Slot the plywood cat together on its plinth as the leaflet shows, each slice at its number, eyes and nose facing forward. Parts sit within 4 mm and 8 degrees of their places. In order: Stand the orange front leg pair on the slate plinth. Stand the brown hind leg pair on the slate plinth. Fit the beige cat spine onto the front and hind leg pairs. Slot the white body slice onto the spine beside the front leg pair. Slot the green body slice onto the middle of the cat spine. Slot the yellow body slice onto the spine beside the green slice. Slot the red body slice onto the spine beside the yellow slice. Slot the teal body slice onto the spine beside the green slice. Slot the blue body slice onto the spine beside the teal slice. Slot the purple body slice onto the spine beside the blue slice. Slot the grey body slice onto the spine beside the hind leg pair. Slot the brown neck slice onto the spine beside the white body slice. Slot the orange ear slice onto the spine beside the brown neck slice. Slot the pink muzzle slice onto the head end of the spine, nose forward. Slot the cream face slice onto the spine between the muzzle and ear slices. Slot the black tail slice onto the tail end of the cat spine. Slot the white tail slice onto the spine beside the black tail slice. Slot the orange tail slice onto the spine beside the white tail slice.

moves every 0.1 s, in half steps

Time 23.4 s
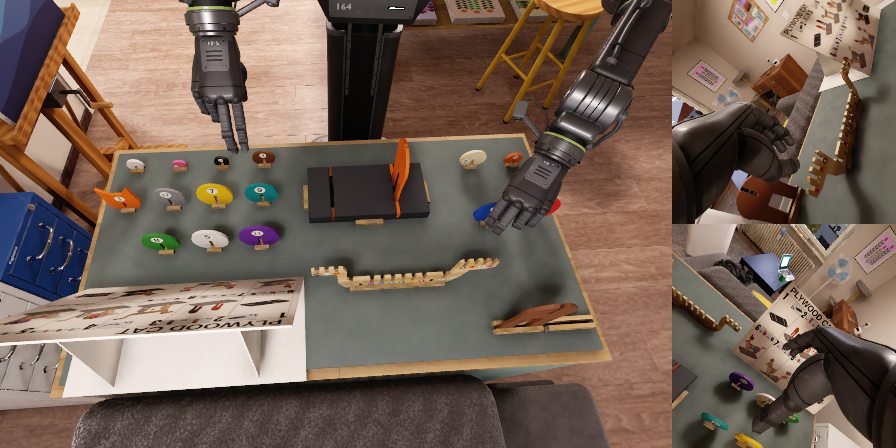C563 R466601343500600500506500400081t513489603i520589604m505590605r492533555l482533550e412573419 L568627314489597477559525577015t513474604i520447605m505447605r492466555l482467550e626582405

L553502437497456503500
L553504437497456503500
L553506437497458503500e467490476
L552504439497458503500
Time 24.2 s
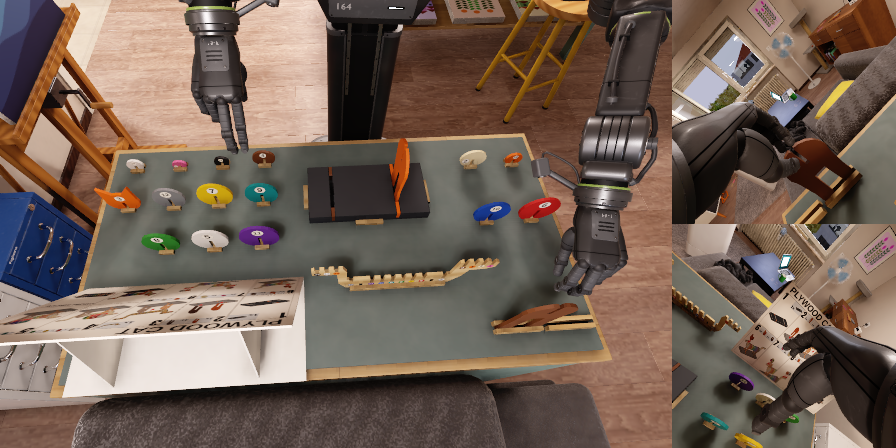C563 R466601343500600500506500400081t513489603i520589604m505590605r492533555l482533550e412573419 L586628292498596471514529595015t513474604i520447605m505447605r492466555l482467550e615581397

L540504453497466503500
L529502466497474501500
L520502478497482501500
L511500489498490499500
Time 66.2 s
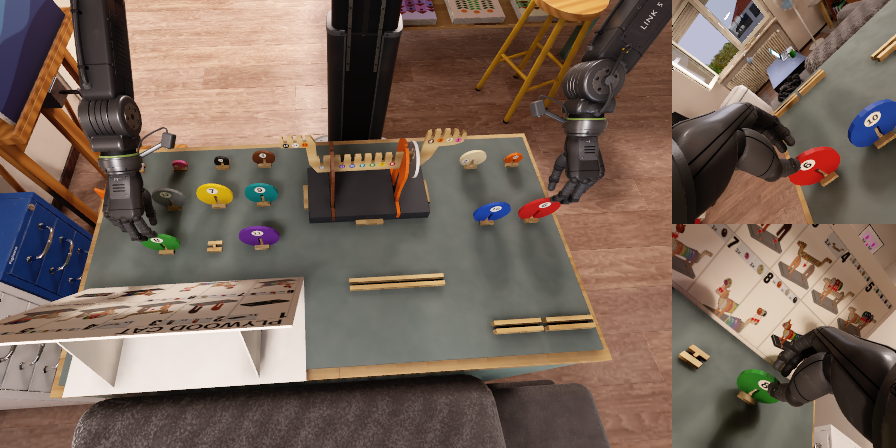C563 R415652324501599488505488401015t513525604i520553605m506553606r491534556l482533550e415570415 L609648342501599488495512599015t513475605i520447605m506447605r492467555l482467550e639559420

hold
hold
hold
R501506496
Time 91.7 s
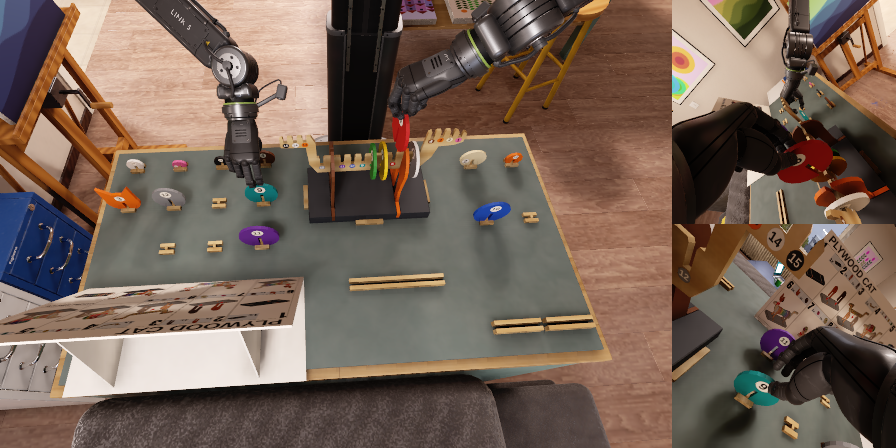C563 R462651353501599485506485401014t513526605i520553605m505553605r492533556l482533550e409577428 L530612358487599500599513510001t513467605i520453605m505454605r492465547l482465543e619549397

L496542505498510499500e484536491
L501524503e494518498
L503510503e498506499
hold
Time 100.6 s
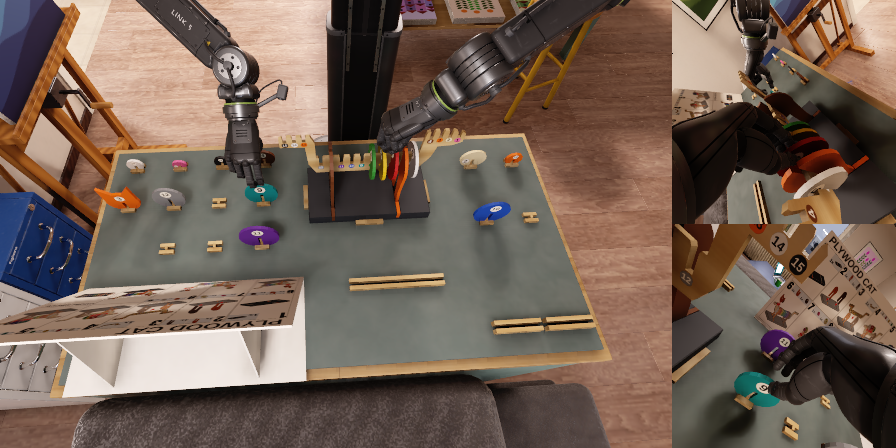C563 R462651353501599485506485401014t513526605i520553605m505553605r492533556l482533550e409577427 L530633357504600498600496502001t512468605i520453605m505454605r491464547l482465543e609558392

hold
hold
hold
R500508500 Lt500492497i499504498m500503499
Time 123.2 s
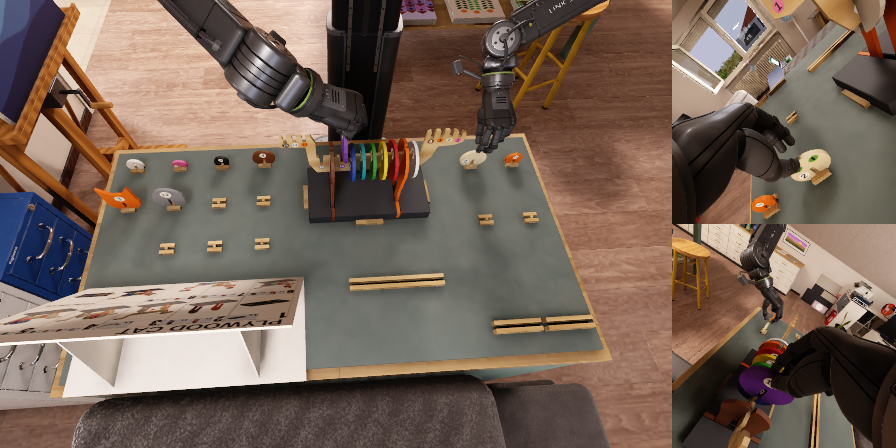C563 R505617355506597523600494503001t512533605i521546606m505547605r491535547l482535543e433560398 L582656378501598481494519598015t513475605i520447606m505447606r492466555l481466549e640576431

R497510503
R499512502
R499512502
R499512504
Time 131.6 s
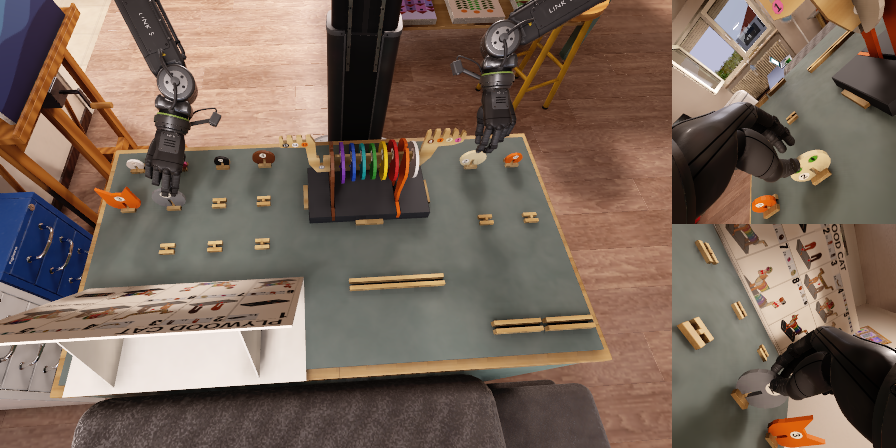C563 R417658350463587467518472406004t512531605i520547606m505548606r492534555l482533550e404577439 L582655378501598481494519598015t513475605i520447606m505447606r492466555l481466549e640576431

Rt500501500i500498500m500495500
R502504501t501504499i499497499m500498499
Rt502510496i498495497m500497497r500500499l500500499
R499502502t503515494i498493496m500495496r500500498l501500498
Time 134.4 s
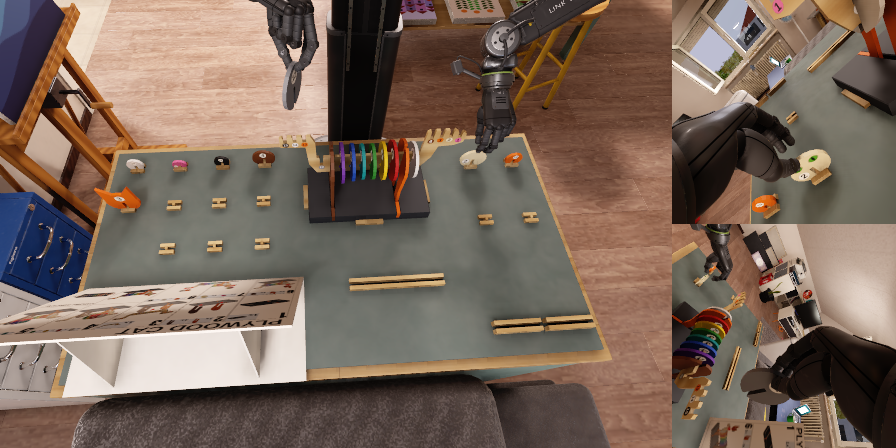C563 R486587358505588453596482476002t512533604i520546606m505547605r492536547l482535543e403547427 L582656378501598481494519598015t513475605i520447606m505447606r492466555l481466549e640576431

R565594511503462503500e536524443
R536612508501462503500
R516616504501464503500
R503604503502468501500
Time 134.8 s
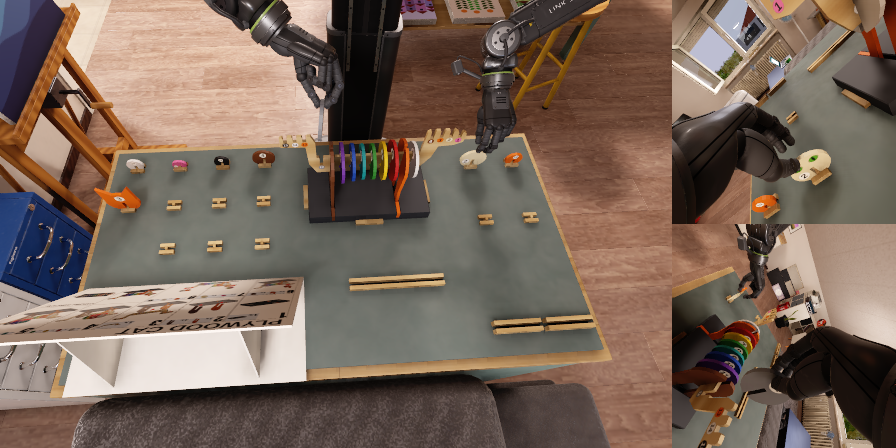C563 R496609359515589458599485502002t512533604i520546606m505547605r492536547l482535543e408553418 L582656378501598481494519598015t513475605i520447606m505447606r492466555l481466549e640576431

R499586502502474501500
R499562504499482502500
R499542504499490502500
R500522504
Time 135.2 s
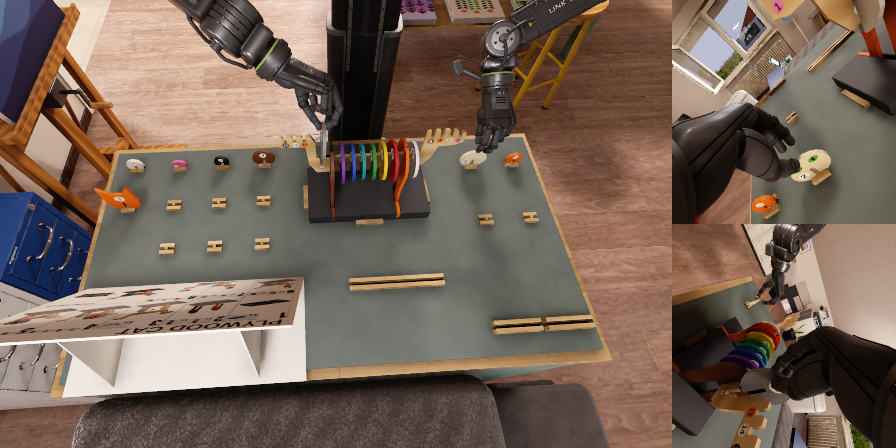C563 R496619359519590460598485512002t512533604i520546606m505547605r492536547l482535543e411560417 L582656378501598482494519598015t513475605i520447606m505447606r492466555l481466549e640576431

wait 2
R499500502
hold
Rt503512496i498491497
hold
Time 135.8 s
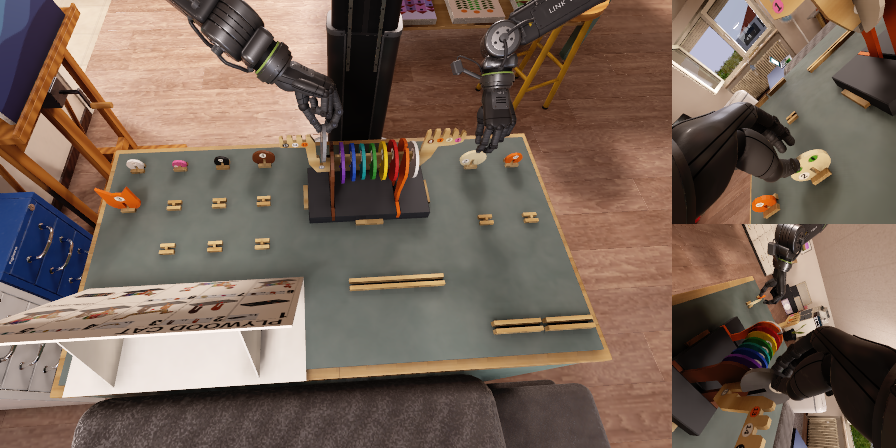C563 R496621359518590460598485512002t512533604i520546606m505547605r492536547l482535543e411561417 L582656378501598482494519598015t513475605i520447606m505447606r492466555l481466549e640576431

R497498503501500496500
R493498501504500491500
R489498500504500489500
R489500500504502489500
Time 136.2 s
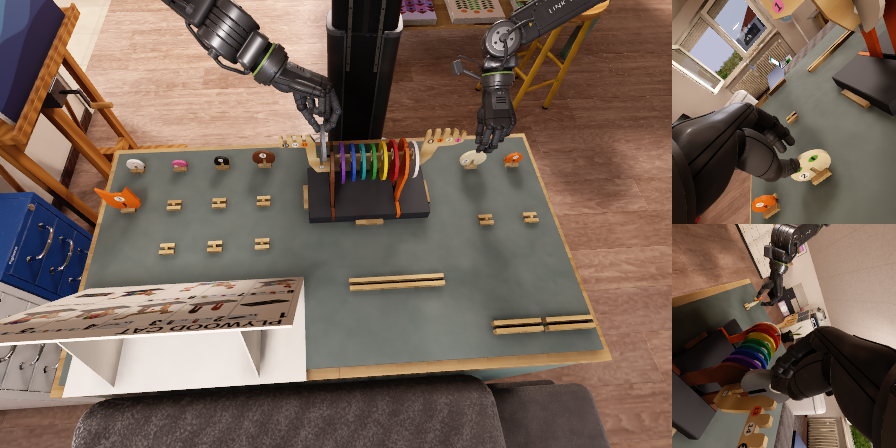C563 R495620359522590462597481512002t512532604i520545606m505547605r492536547l482535543e410563418 L582656378501598481494519598015t513475605i520447606m505447606r492466555l481466549e640576431

R493506501503502493500
R497510503
R499512504
R499510502
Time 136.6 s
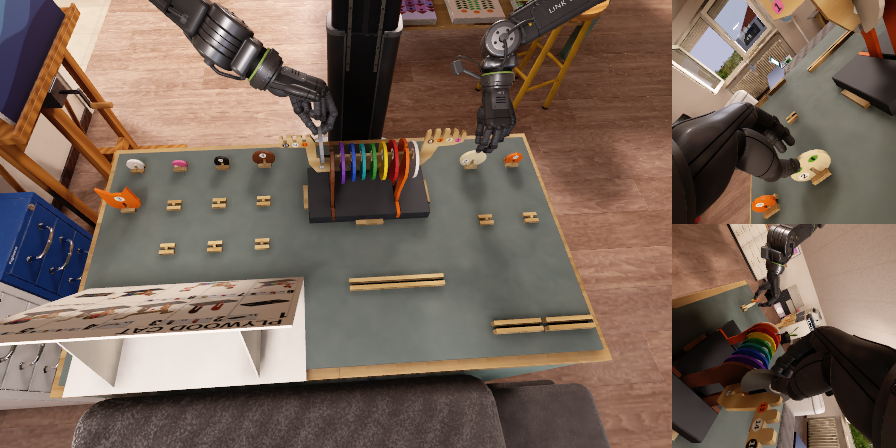C563 R494622359525589463597478511002t512532604i520545606m505547605r492536547l482535543e410565419 L582656378501598481494519598015t513475605i520447606m505447606r492466555l481466549e640576431

R501510503t503514495m500496498
R501510503
R501512503
R499512502
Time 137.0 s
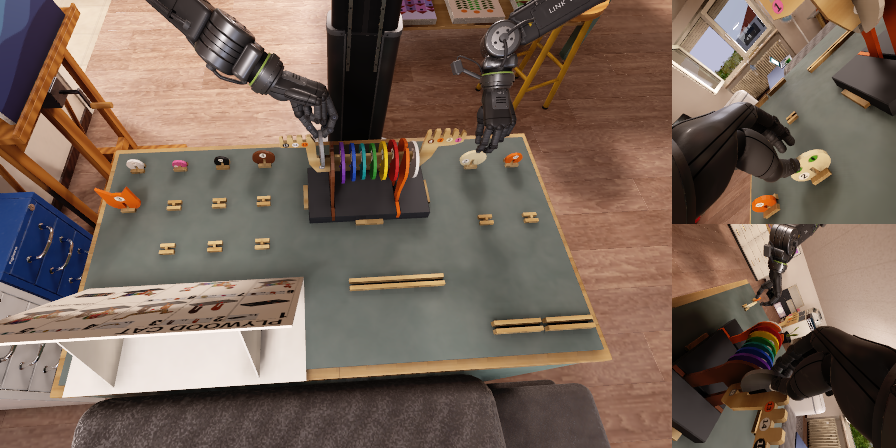C563 R494624359525589463597478511002t512532604i520545606m505547605r492536547l482535543e410566419 L582656378501598481494519598015t513475605i520447606m505447606r492466555l481466549e640576431

R499512502
R499510502
R501510503
R501512503
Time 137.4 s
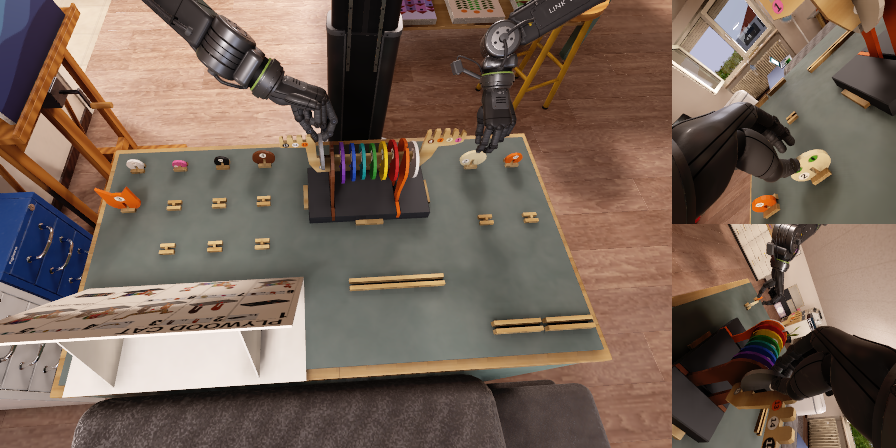C563 R494626359525589463597478511002t512532604i520545606m505547605r492536547l482535543e411568419 L582656378501598481494519598015t513475605i520447606m505447606r492466555l481466549e640576431

R501512503e504500495
R499512502
R499498502
hold
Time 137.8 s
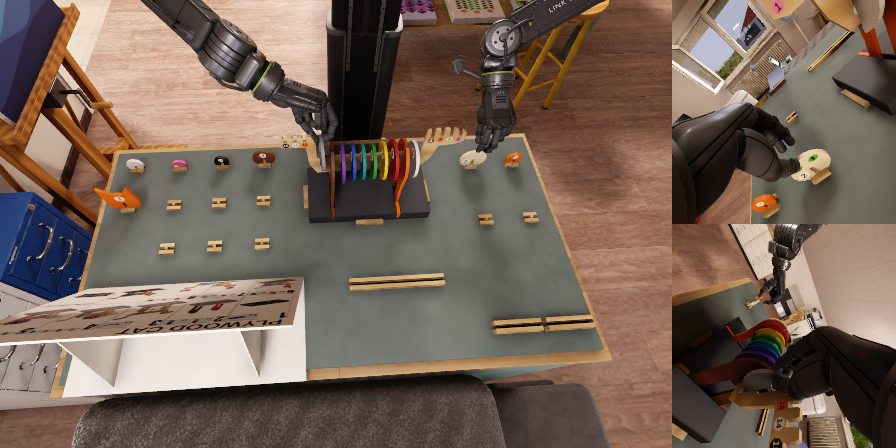C563 R494628359525589462597478511001t511533604i520545606m505548605r492536547l482535543e411568419 L582655378501598481494519598015t513475605i520447606m505447606r492466555l481466549e640576431

hold
hold
hold
Rt505512496i498492496m499494498
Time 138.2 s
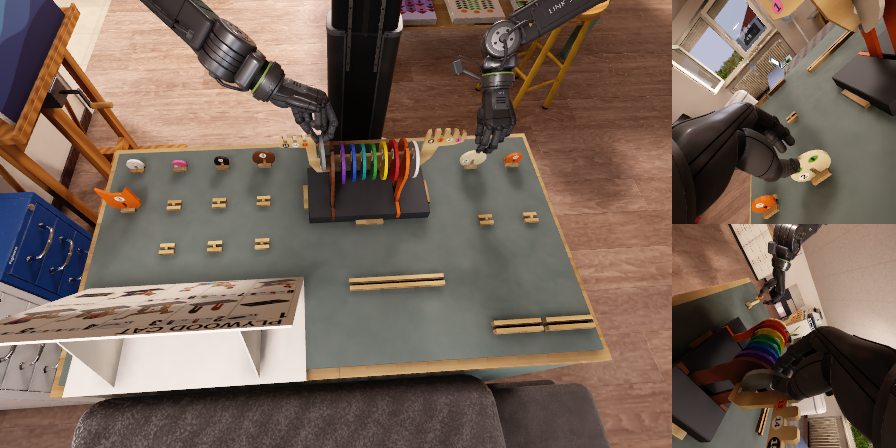C563 R494627359525589463597478511001t511533604i520545606m505548605r492536547l482535543e411567419 L582656378501598482494519598015t513475605i520447606m505447606r492466555l481466549e640576431

hold
R500498504500504500500
R500496504501508498500
R500496504503512499500
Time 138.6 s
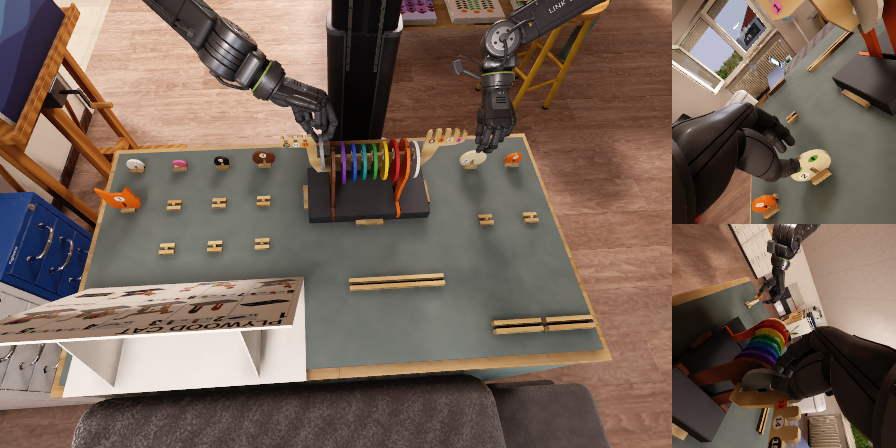C563 R494627359524589462597478509002t512532604i520546605m505547605r492536547l482535543e411567419 L582656378501598482494519598015t513475605i520447606m505447606r492466555l481466549e640576431

R500496504502514501500
R502500505500510500500
R501504503
R501508503
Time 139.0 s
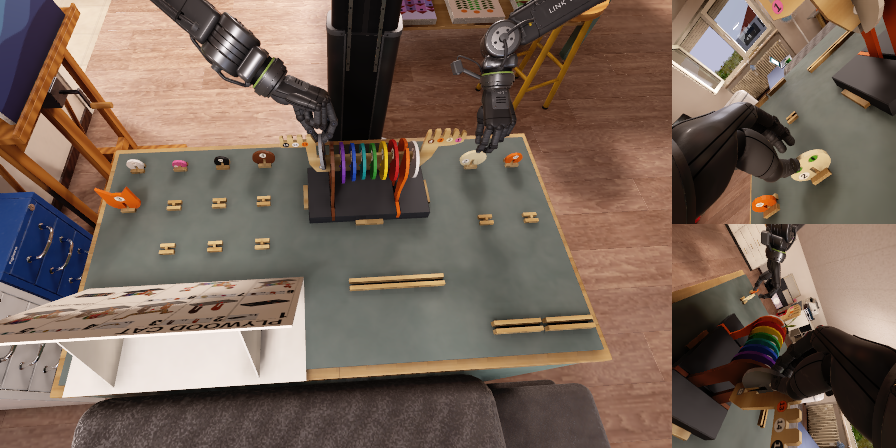C563 R494627359522590461597477503002t512532604i520546605m505547605r492536547l482535543e410565419 L582656378501598481494519598015t513475605i520447606m505447606r492466555l481466549e640576431

R499510502
R499510502
R499510502
R500510504t503513495m500496498
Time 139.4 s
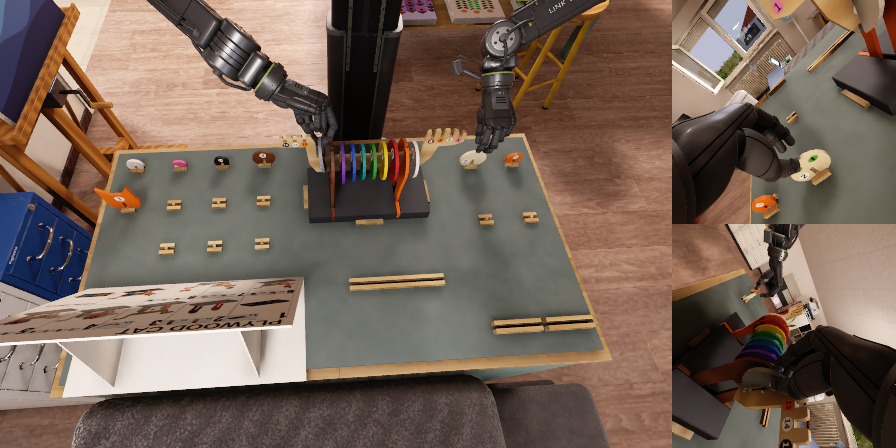C563 R494630359522590461597477503002t512532604i520546605m505547605r492536547l482535543e411567419 L582656378501598481494519598015t513475605i520447606m505447606r492466555l481466549e640576431

R500512504
R500512504
R501512503
R501510503
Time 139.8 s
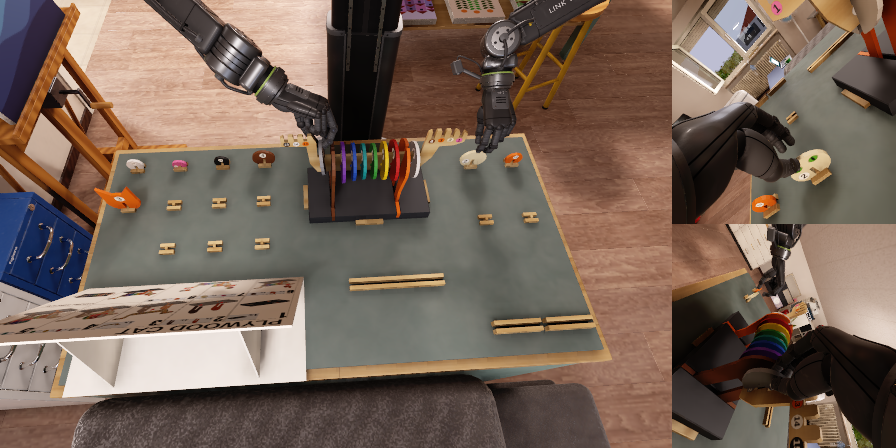C563 R494632359522590461597477503002t512532604i520545605m505547605r492536547l482535543e411568419 L582656378501598481494519598015t513475605i520447606m505447606r492466555l481466549e640576431

R499510502
R499506502
hold
hold
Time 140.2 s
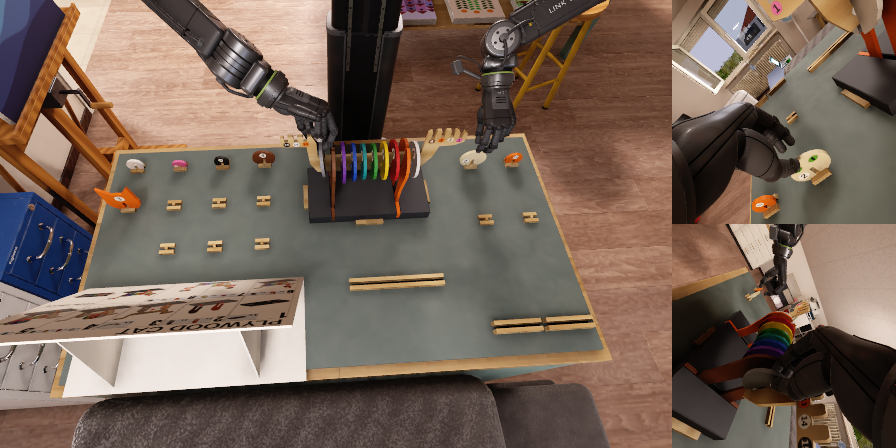C563 R494633359522590461597477503002t512532604i520545605m505547605r492536547l482535543e412569419 L582656378501598481494519598015t513475605i520447606m505447606r492466555l481466549e640576431

R499500502500494500500
R497500501500490500500t503510497i499494498m500497499
R499498502t501503499i500498499m500499499
R499496502500496500500t500499500i500501500m500501500
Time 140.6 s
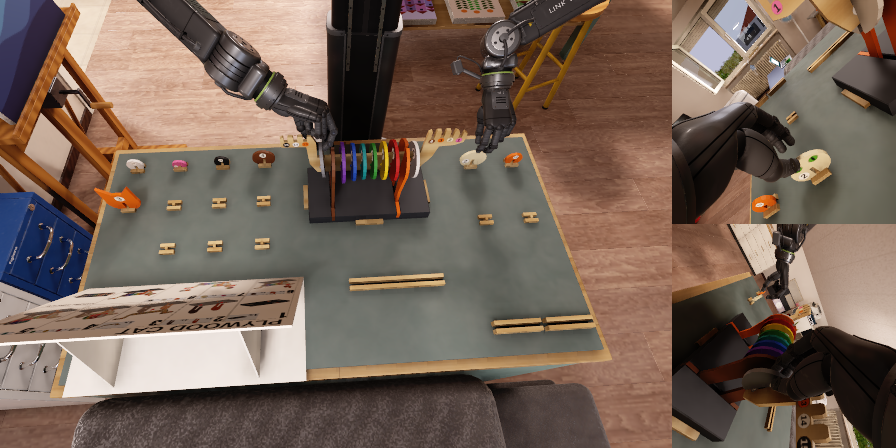C563 R494633359524590462597477507003t512531604i520546605m505548605r492536547l482535543e412570419 L582656378501598482494519598015t513475605i520447606m505447606r492466555l481466549e640576431

Rt500499500m500501500
R499500502t500498500i499502500m500502500
R499500502t500498500i500502500m500503500
R499498504t500497500i500503500m500504500
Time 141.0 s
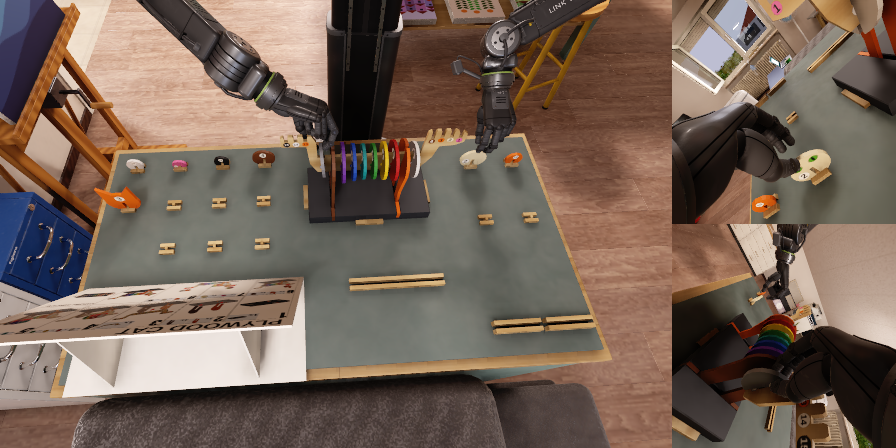C563 R494633359524590463597477507008t511529604i520549605m505550605r492536547l482535543e412571419 L582656378501598481494519598015t513475605i520447606m505447606r492466555l481466549e640576431

R497494503
R497490503i500502500
R498480506t501499500i500502500m500499500r500500501l500500501
R500466511t501499500i500503500m500501500r500500503l500500502
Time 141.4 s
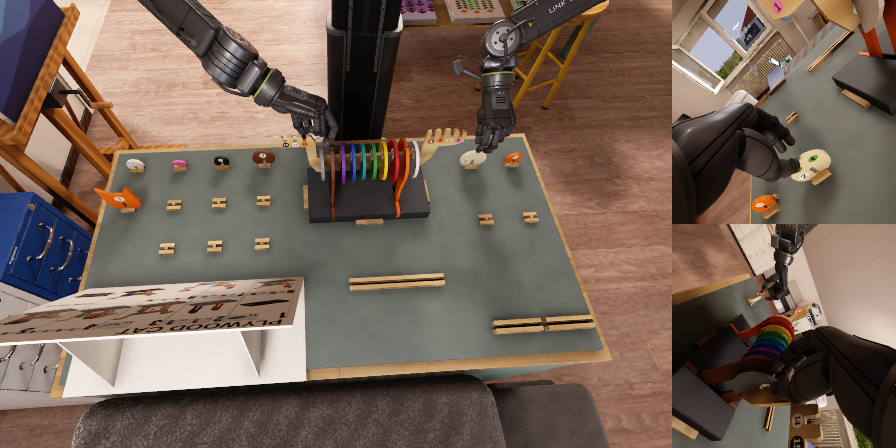C563 R494631359524590463597477507012t512527605i520551605m505552605r492536548l482535543e411570420 L582656378501598482494519598015t513475605i520447606m505447606r492466555l481466549e640576431

R501446520i500502500r500499503l500499502
R498434527500502500500t500499500r500497504l501498504
R490444530504514500500t500499500r500498503l500499503
R481468531508528497500r500499503l500500503
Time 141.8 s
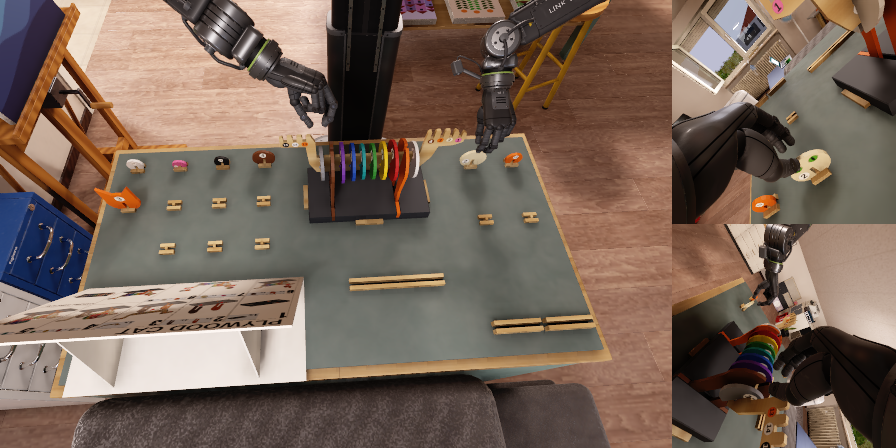C563 R493622363522590462597477504015t512526605i520553605m505553605r492533552l482533547e407563422 L582656378501598481494519598015t513475605i520447606m505447606r492466555l481466549e640576431

R474498528511538494500l500500502
R468518526514542493500r500500502
R467532523514542493500r500501502l501500502
R468536522513544494500
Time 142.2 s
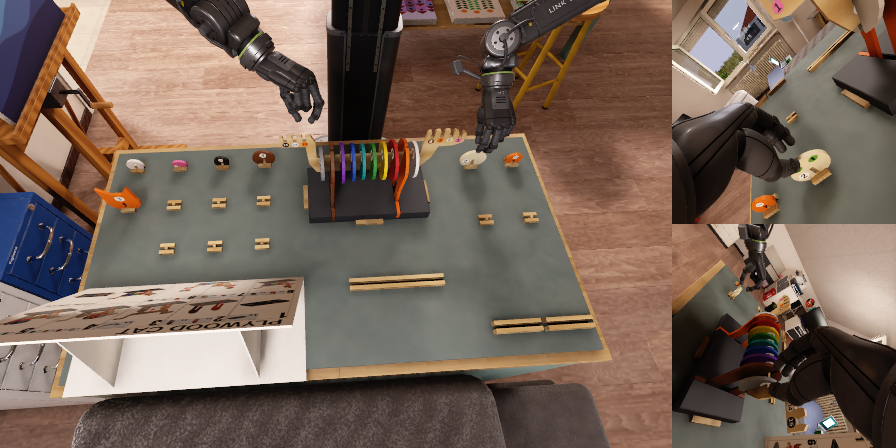C563 R487625368516592465593474475015t512526604i520553605m505553605r492534555l482533550e403561428 L582656378501598482494519598015t513475605i520447606m505447606r492466555l481466549e640576431

R468538520511544494500
R469538518510544496500
R468538515510544496500
R469538513510544496500
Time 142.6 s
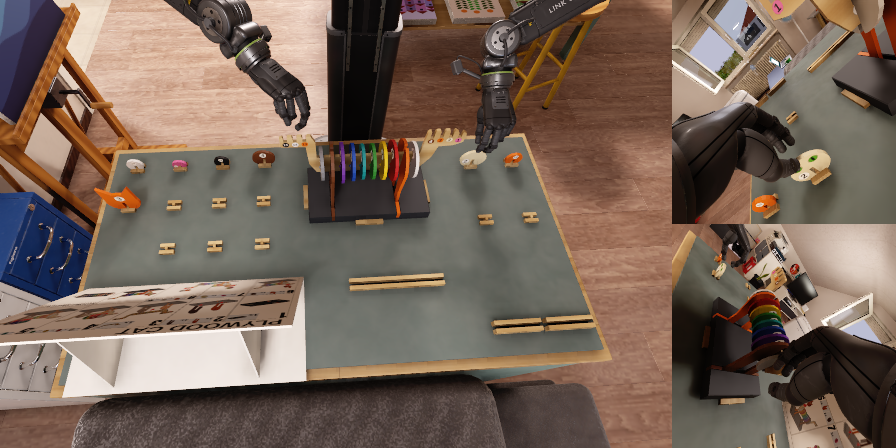C563 R481632371510594468582474449015t512526604i520553605m505553605r492534556l482533550e401570437 L582655378501598481494519598015t513475605i520447606m505447606r492466555l481466549e640576431

R467540513511544494500
R468540515511544494500
R468540515513544494500
R470540516512544496500
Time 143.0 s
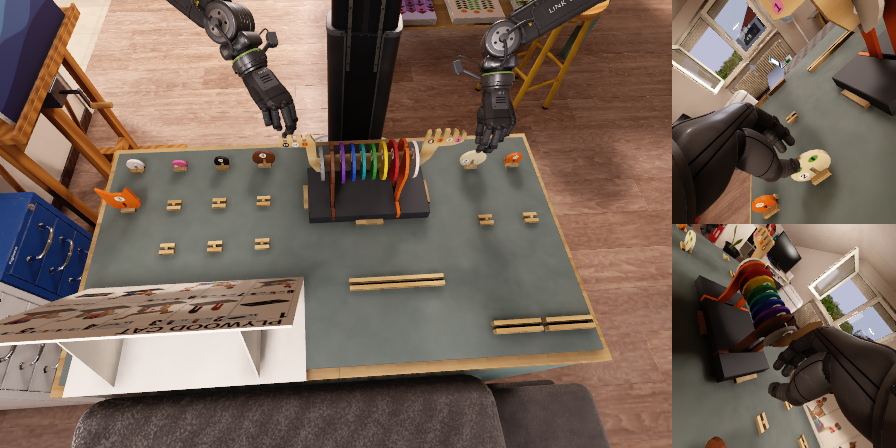C563 R475639373505596474564477427015t512526604i520553605m505553605r492534556l482533550e401576444 L582655378501598481494519598015t513475605i520447606m505447606r492466555l481466549e640576431

R471540514510544496500
R471540514510544496500
R469540513510544496500
R468540515512542496500
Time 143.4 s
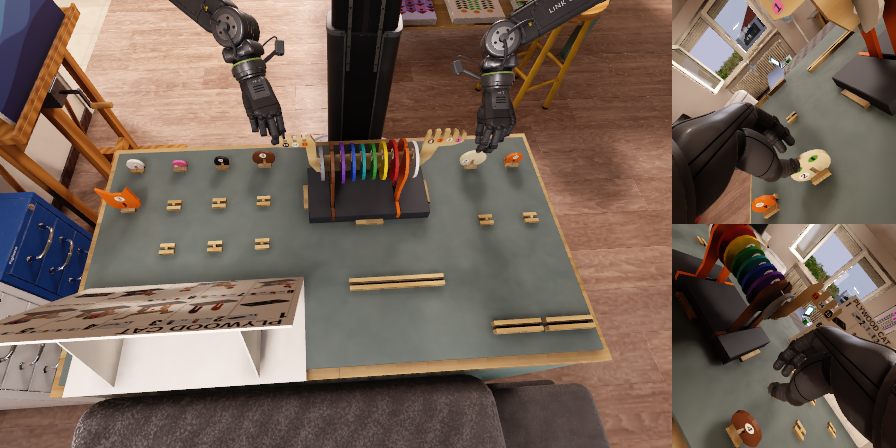C563 R470646375502598479544480412015t512526604i520553605m505553605r492534556l482533550e403582449 L582656378501598482494519598015t513475605i520447606m505447606r492466555l481466549e640576431

R468540515512542496500e508520512
R471540514512542496500e510522508
R471536512510540496500e510520508
R476530512508534497500
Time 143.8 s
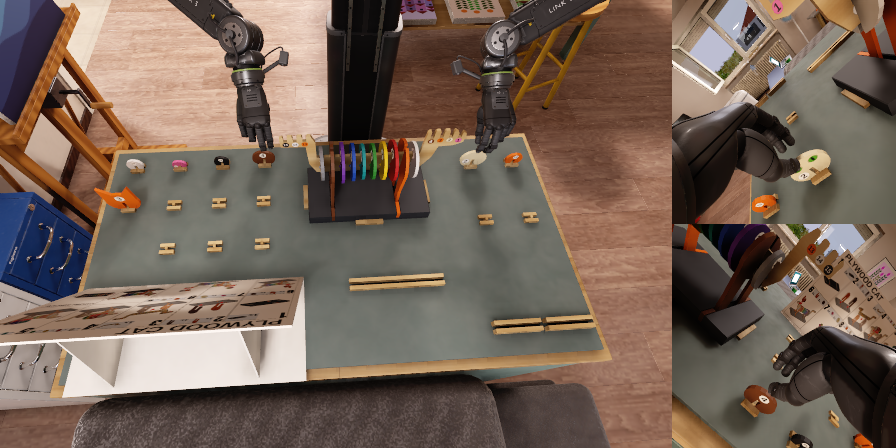C563 R464654378501599487516487402015t512526604i520553605m505553605r492534556l482533550e404586451 L582656378501598482494519598015t513475605i520447606m505447606r492466555l481466549e640576431

R481522510505526498500
R488516508505518498500
hold
R497502501
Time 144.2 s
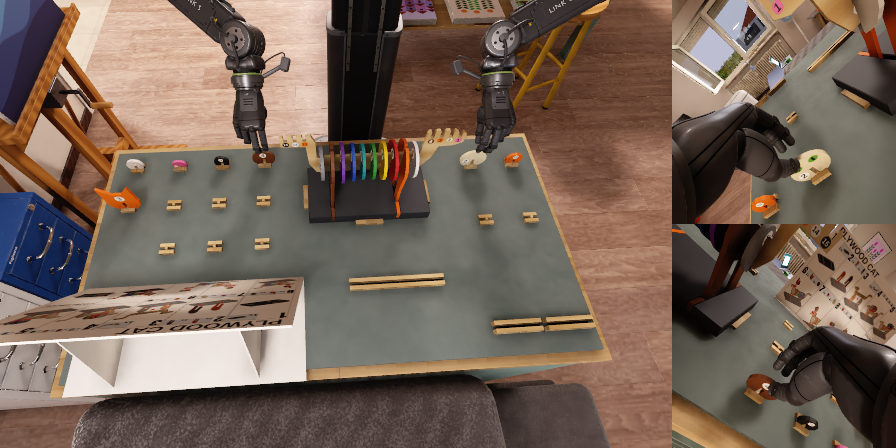C563 R461657379501599490505490401015t512526604i520553605m505553605r492534556l482533550e405588452 L582656378501598481494519598015t513475605i520447606m505447606r492466555l481466549e640576431

hold
hold
hold
R497510501
R496520499t501503500i500497500m500497500
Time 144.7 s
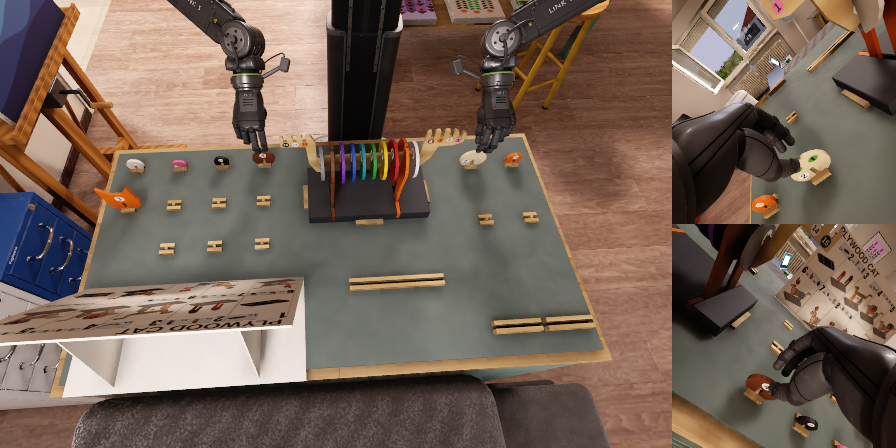C563 R461657379501599490505490401015t512526604i520553605m505553605r492534556l482533550e406588452 L582656378501598481494519598015t513475605i520447606m505447606r492466555l481466549e640576431

R496528499t501505500i500495500m500495500
R498526499t500505500i500494500m500495500
R499520502t500505500i500494500m500495500
R499510502t500505500i500494500m500495500
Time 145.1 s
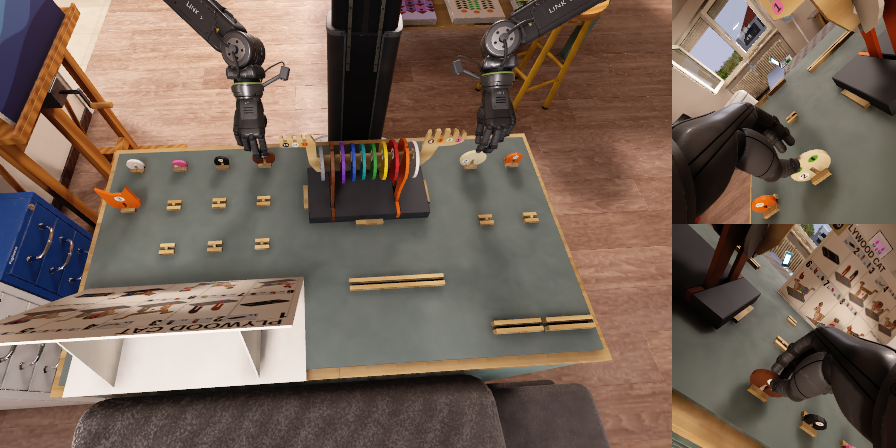C563 R461662378501599490505490401005t513530605i520547606m505548605r492534556l482533550e407590452 L582656378501598482494519598015t513475605i520447606m505447606r492466555l481466549e640576431

R499504502t500500499i500497500m500495500
R499502502t500505498i499497498m500499499
Rt501511496i499495497m500497497r500500498l500500498
R501496503t502516495i498494497m500496497
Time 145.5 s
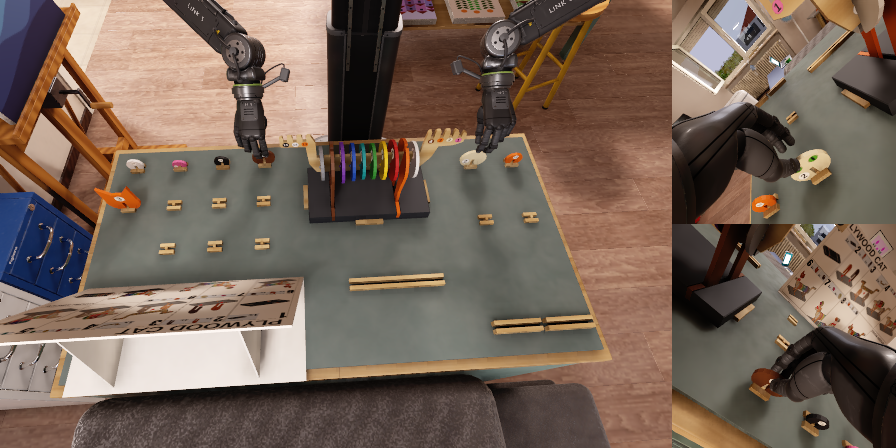C563 R461663378501599490505490401003t512531604i520545605m505546605r492534555l482533550e407590452 L582656378501598481494519598015t513475605i520447606m505447606r492466555l481466549e640576431

R501486503m500495497r500500497l500500498
R502474501497498501500t502513495i498493497l500500498
R509458499497490501500m499494497r500500498
R516446498500480500500r500500498l500500498
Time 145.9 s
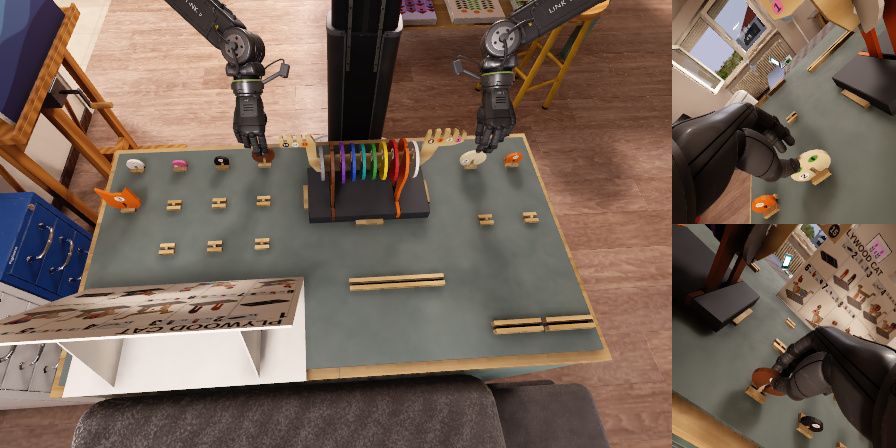C563 R461659378501599489507489401002t512532604i520546605m506547605r492534552l482533547e406589452 L582656378501598481494519598015t513475605i520447606m505447606r492466555l481466549e640576431

R533434494500470500500
R548426489500462500500r500500498l500501498
R561422488500458500500
R568422486501456498500r500500498l500501498
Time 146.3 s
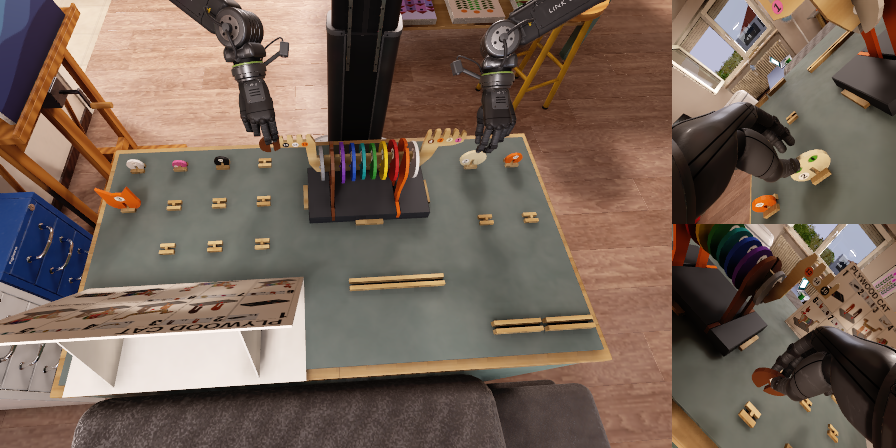C563 R469646376502599489528489405002t512532604i520546605m505547605r492534550l482534545e404583448 L582656378501598481494519598015t513475605i520447606m505447606r492466555l481466549e640576431

R572422486501456498500
R574424482500456500500e508482441
R578428484500456500500r499501499l500501499e515484435
R580434482500454500500
